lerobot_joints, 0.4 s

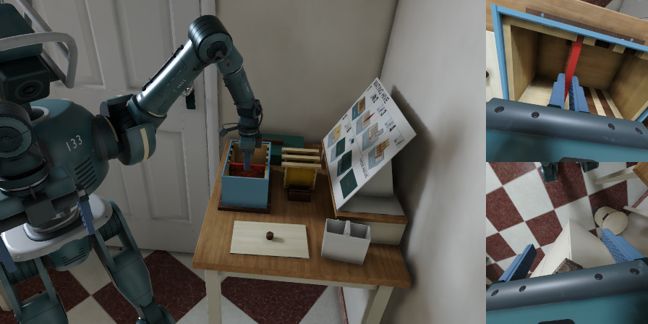R joints 124 27 -88 105 -56 98 -98, 347 -63 344, 0 0 -100, 0 100 0, 110. L joints 150 28 105 118 41 35 112, 136 564 120, 1 -1 -100, -68 73 -1, 9. Torso joints 363. Base. Camera 844 -97 762, -62 56 -54, 66 75 1
{"right_j1.pos": 123.7, "right_j2.pos": 27.2, "right_j3.pos": -87.6, "right_j4.pos": 105.5, "right_j5.pos": -56.1, "right_j6.pos": 98.3, "right_j7.pos": -98.5, "right_grip.pos": 100, "left_j1.pos": 150.3, "left_j2.pos": 27.5, "left_j3.pos": 105.5, "left_j4.pos": 118.4, "left_j5.pos": 41.0, "left_j6.pos": 35.1, "left_j7.pos": 112.0, "left_grip.pos": 8, "t1.pos": 363.3, "forward.pos": 0.0, "left.pos": 0.0, "turn_left.pos": 0.0}

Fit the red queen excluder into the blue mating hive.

{"right_j1.pos": 123.7, "right_j2.pos": 27.2, "right_j3.pos": -87.6, "right_j4.pos": 105.4, "right_j5.pos": -56.1, "right_j6.pos": 98.4, "right_j7.pos": -98.5, "right_grip.pos": 100, "left_j1.pos": 150.2, "left_j2.pos": 27.6, "left_j3.pos": 105.8, "left_j4.pos": 118.3, "left_j5.pos": 40.9, "left_j6.pos": 35.0, "left_j7.pos": 112.3, "left_grip.pos": 18, "t1.pos": 362.9, "forward.pos": -0.1, "left.pos": 0.1, "turn_left.pos": 0.0}
